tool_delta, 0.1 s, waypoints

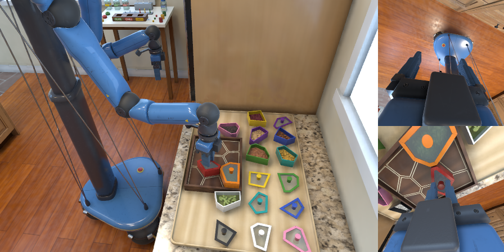R 29 793 687, 0 100 1, -52 0 -86, 23. L -209 795 1324, 0 100 0, 3 0 -100, 94. Base. Camera 882, -4 67 74, 100 5 0

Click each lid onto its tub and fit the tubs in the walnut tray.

R503508486499501501508 L500500500500500500500
